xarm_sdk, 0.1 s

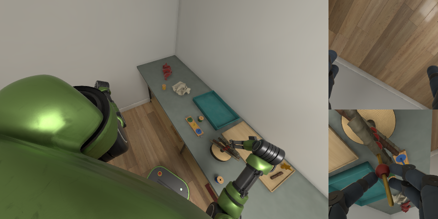R 498 -212 213, 23 41 -88, -65 74 17, 14, tips 0 -16 145, 12 17 147, -12 14 145. L 283 730 93, 0 0 -100, -100 0 0, 126, tips 0 75 145, 12 -74 147, -12 -74 147. Base. Camera 93 40 876, 48 30 -83, 53 -85 0
right.set_servo_cartesian([497.9, -211.9, 212.9, 169.2, 25.8, -143.2])
right.set_gripper_position(96)
right.move_thumb(0.0, -16.0, 145.2)
right.move_index(11.5, 16.6, 146.9)
right.move_middle(-11.5, 14.2, 145.4)
left.set_servo_cartesian([283.0, 730.0, 93.0, 179.9, -0.1, -90.0])
left.set_gripper_position(850)
left.move_thumb(0.0, 75.2, 145.4)
left.move_index(11.5, -74.1, 146.5)
left.move_middle(-11.5, -74.1, 146.5)
base.move(0.0, 0.0, 0.0)

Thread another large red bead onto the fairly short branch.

right.set_servo_cartesian([497.2, -212.0, 187.5, 169.3, 25.9, -143.2])
right.set_gripper_position(70)
right.move_thumb(0.0, -15.0, 145.2)
right.move_index(11.5, 14.6, 145.9)
right.move_middle(-11.5, 13.2, 145.4)
left.set_servo_cartesian([283.0, 729.9, 93.1, 179.9, -0.1, -90.0])
